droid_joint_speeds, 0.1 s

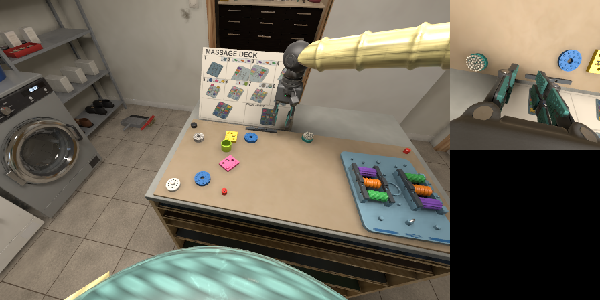R joints 119 20 60 95 -63 -71 61, 752 20 92, 0 0 -100, -3 100 0, 36. Torso joints 530. Camera 126 27 539, 65 23 -73, 34 -94 0

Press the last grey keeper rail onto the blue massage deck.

[-0.16, -0.34, 0.10, -0.39, 0.03, -0.05, -0.36, 0.68, 0.001]
